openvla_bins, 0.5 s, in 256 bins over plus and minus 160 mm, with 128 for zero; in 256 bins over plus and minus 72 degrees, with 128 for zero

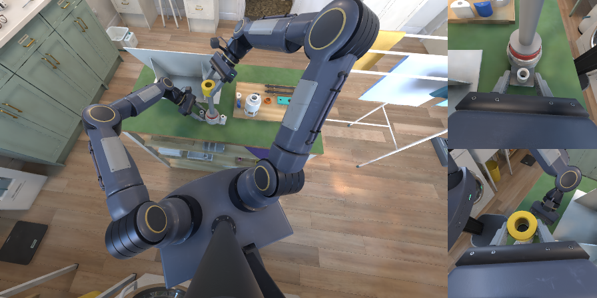R -61 -253 617, -62 59 52, -49 -80 33, 57. L -120 -188 814, 69 43 59, -24 90 -37, 51. Base. Camera 698, 0 -38 -92

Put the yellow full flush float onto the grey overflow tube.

127 149 179 128 128 128 108 128 128 128 128 128 128 96 128 128 128
